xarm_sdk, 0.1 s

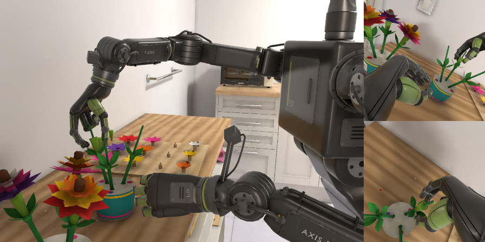R 596 -35 176, -27 27 -92, 93 -15 -32, 38, tips 15 20 124, 24 73 126, 6 73 126, -10 41 62, -22 40 56. L 448 142 130, 30 -87 -40, -95 -25 -16, 11, tips 15 -34 124, 21 -60 125, 4 -60 125, -12 -60 122, -28 -62 109. Base. Camera 442 786 419, -7 -97 -23, -100 7 1
right.set_servo_cartesian([596.1, -35.0, 175.9, -160.8, -12.2, 76.5])
right.set_gripper_position(334)
right.move_thumb(15.2, 20.2, 124.3)
right.move_index(23.7, 73.0, 125.6)
right.move_middle(6.5, 72.9, 125.5)
right.move_ring(-10.2, 40.7, 62.1)
right.move_little(-21.6, 39.9, 56.1)
left.set_servo_cartesian([448.0, 141.6, 129.9, -157.7, -64.6, -95.6])
left.set_gripper_position(98)
left.move_thumb(14.7, -33.6, 124.3)
left.move_index(21.0, -59.5, 125.4)
left.move_middle(4.1, -59.8, 124.9)
left.move_ring(-12.5, -60.1, 121.8)
left.move_little(-27.8, -62.1, 109.3)
base.move(0.0, 0.0, 0.0)

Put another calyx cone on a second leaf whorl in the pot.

right.set_servo_cartesian([596.8, -35.5, 178.4, -160.8, -12.2, 76.5])
right.set_gripper_position(329)
right.move_thumb(15.3, 20.4, 124.5)
right.move_index(23.5, 72.7, 125.4)
right.move_middle(6.4, 73.4, 125.2)
right.move_ring(-10.2, 40.2, 65.4)
right.move_little(-20.9, 39.5, 58.0)
left.set_servo_cartesian([448.0, 141.6, 129.9, -157.7, -64.5, -95.5])
left.set_gripper_position(97)
left.move_thumb(14.7, -33.7, 124.3)
left.move_index(21.0, -59.2, 125.7)
left.move_middle(4.1, -59.9, 124.9)
base.move(-0.1, -0.1, 0.0)
